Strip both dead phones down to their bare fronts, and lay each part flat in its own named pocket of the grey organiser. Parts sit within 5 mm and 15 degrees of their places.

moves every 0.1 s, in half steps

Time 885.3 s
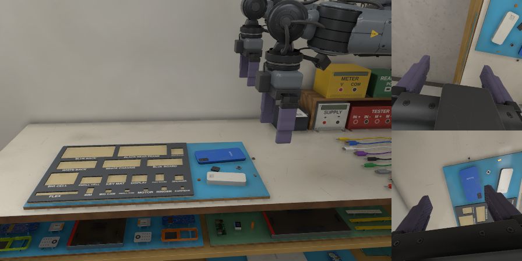C524 R541564488500600500510500401094e631519486 L542567397500600500490501600094e628516371

hold
R505502498500504500500 L508502501500502500500
R516506498500508500500 L523506503500506500500
R535514495500516500500 L549514508500514500500
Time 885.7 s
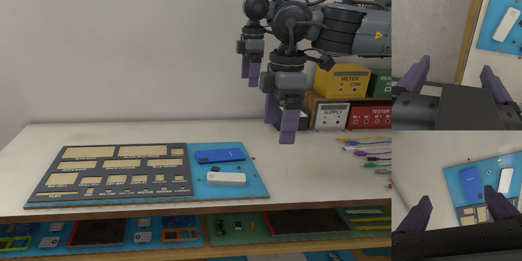C524 R542565487500600500507500400094e633519486 L544568397500600500492501600094e630516370

R553522492500526500500 L574522514500522500500
R565526491500534500500 L594526518500526500500
R569528490500536500500 L601528519500528500500
R570528489500538500500 L602528520500530500500
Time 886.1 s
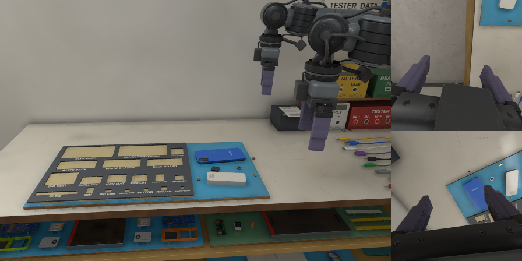C524 R557571485500600500480500402094e646519488 L566574402500600499514501599094e646519366

R570528489500538500500 L602528520500530500500
R571530491500536500500 L591524517500530500500
R571530491500536500500 L574520514501530498500
R567528490500536500500 L554516510501532498500
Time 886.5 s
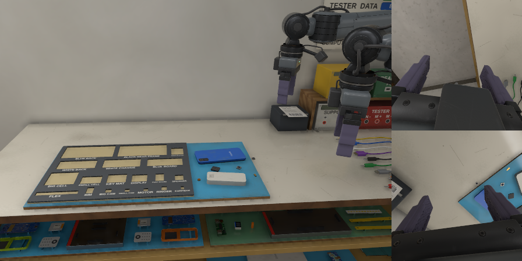C524 R573577483500600500453500412094e661516489 L585579405500600499536500593094e660518358

R565526491500534500500 L534510508500536500500
R553520492500528500500 L520506504500538500500
R535514495500520500500 L516504503500536500500
R519508497500510500500 L514504504500536500500
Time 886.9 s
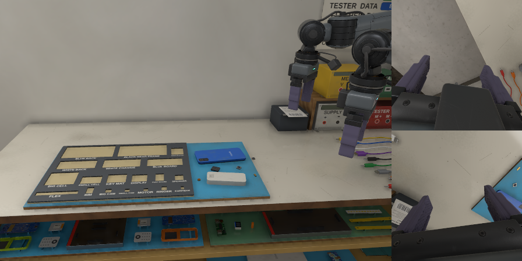C524 R583581481500600500437500422094e671512490 L589580406500600499561501579094e663518356

L514504504500538500500
L516504503500538500500
L516504503500536500500
L514504502501536498500
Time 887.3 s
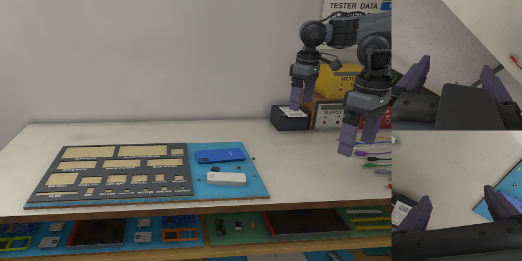C524 R583581481500600500437500422094e672512490 L593581406500600499581501559094e664517354

L514504504501538498500
L516504504500538500500
L516506503500536500500
L516504503500536500500
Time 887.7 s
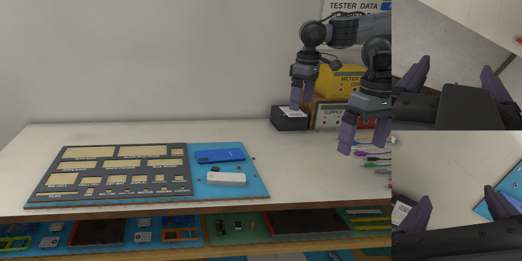C524 R583581481500600500437500422094e672512490 L596582407500600500594500533094e665517353

L516504504500536500500
L516504503500536500500
L516504503500538500500
L516504503500538500500
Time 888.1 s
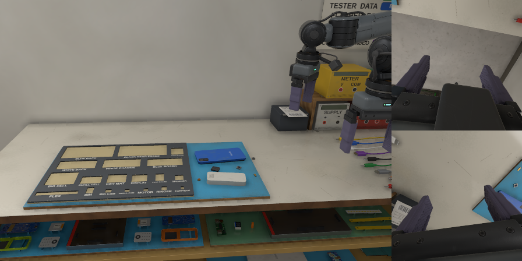C524 R583581481500600500437500422094e672512490 L600583408500600500600500505094e665517351

L514504504500536500500
L516504504500536500500
L516504503500534500500
L513504501500528500500
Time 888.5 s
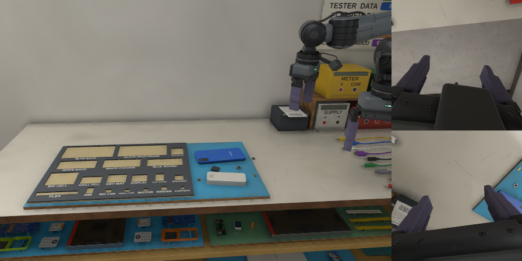C524 R583581481500600500437500422094e672512490 L603584408500600499598500479094e665516349

L506502501500518500500
L504502502501510498500
hold
hold
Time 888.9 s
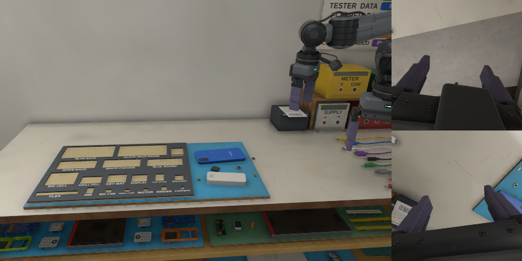C524 R583581481500600500437500422094e672512490 L604584409500600500596500472094e665516349

hold
hold
B503502495
B507505487
B512508478
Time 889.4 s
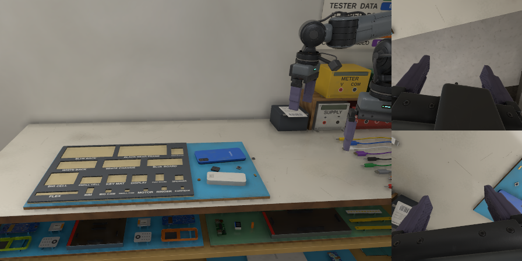C524 R583581482500600500435500424094e671512488 L602584408500600500595500470094e662516348

B517511471
B521513463
B525516455
B530518448
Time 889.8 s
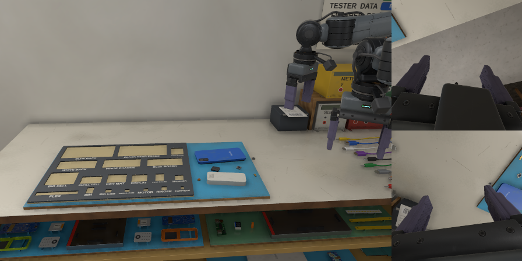C524 R581581483500600500426500432094e670512480 L591584408500600500591499458094e645516341

B534520442
B537522436
B539524431
B541525427
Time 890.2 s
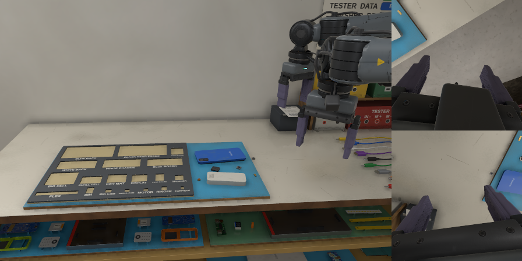C524 R578581485500600500414500448094e665512465 L572584410500600500581500441094e614516334

B544525424
B546526421
B547527419
B547527419
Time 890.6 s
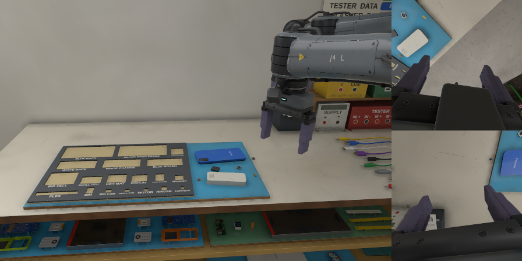C524 R575581489500600500404500471094e654512449 L551584417500600499564499423094e574516334

B547527419
B546527420
B545526422
B543525425
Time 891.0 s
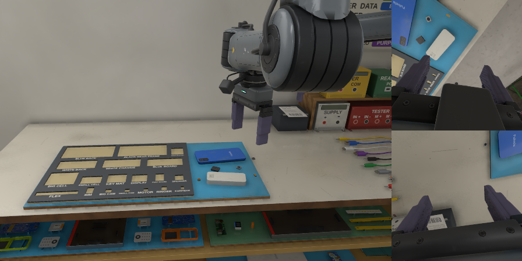C524 R573581494500600500400500495094e640512435 L533584430500600499544499410094e534516343

B541524428
B538523433
B535522438
B532520443
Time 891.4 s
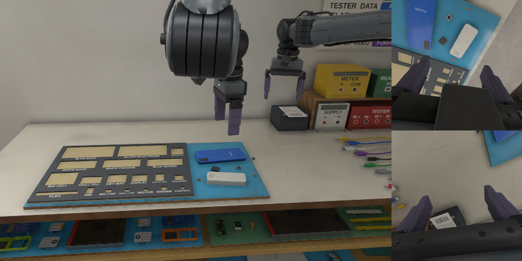C524 R572581498500600500401500515094e626512427 L520584443500600499525500403094e503516359

B528517450
B524515458
B520512466
B515510473
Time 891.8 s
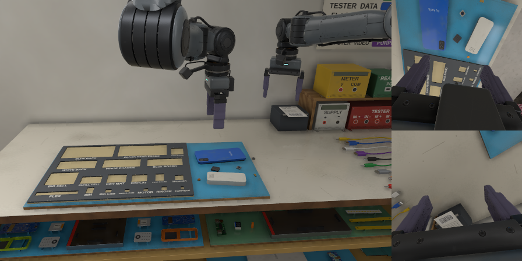C524 R572581500500600500404500527094e616512423 L514584453500600499513500401094e485516372

B510507481
B505504490
hold
hold
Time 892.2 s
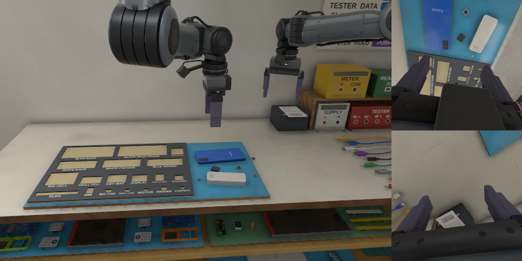C524 R573581501500600500404500529094e613512422 L513584455500600499510499401094e480516376

hold
hold
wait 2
R498502504502500501500
R494506508504498500500
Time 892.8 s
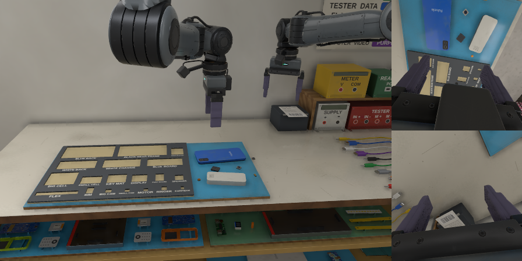C524 R573581501500600500404500529094e613512422 L513584455500600500510500401094e481516376

R490512513509496499500
R486516518513494501500
R479518524516492504500e506502507
R471522527517490505500e511502511
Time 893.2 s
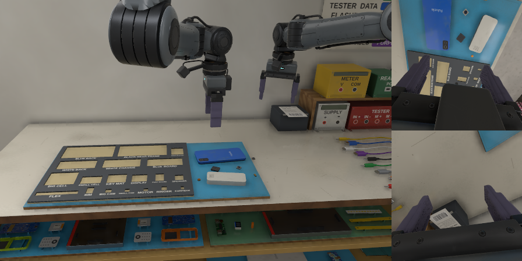C524 R570584504499600508403497526094e615512424 L513584455500600500510500401094e481517376

R466524529521490507500e513502514
R458528528524488510500e513500514
R449530524524486515500e515500515
R442530519524484519500e516500518
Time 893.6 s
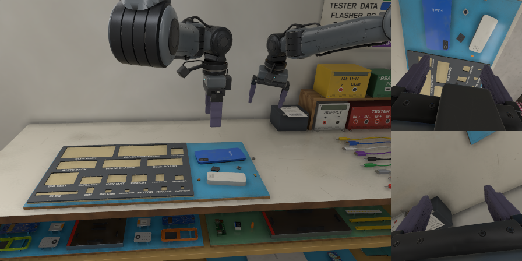C524 R560591511490596525402486515094e618513428 L513584455500600500510500401094e480516376

R434530511523482523500e517502520
R429528498521480528500e521500522
R424528485516480533500e522500525
R425528468510478537500e521498526
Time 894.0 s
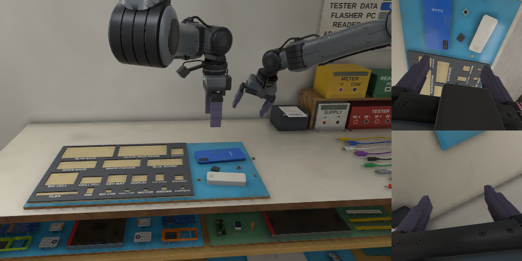C524 R547597512471589536405469500094e622513433 L513584455500600500510500401094e480516376

R429526452504478541500e523498527
R438522437499478543500e527498529
R449518422491478546500e526496531
R463514408482480547500e526494531
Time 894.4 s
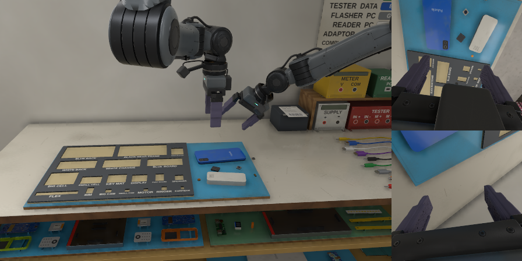C524 R531603498437572528423439484094e627513439 L513584455500600500510500401094e481517376

R479510400473482547500e525494532
R497506394463486545500e525494534
R519500395454488541500e523492534
R537494398447492538500e522492531
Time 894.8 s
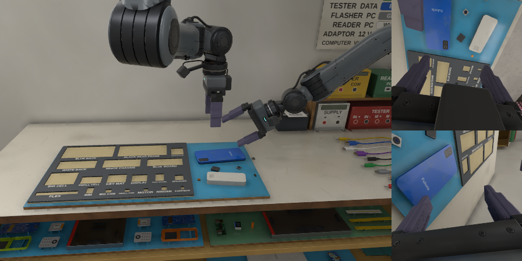C524 R529604478416554508446416493094e632511446 L513584455500600500510500401094e480516376

R552490409438496534500e521492533
R564486421430500527500e519494532
R575480436426502521500e516492529
R580476449425504518500e514492528
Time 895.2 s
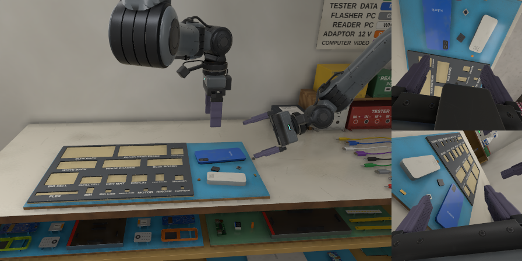C524 R543601458405528485468415541094e637509452 L513584455500600500510500401094e481516376

R582476465425508514500e512494529
R583476479426508510500e511492526
R578474490430510507500e510492524
R573474503435510505500
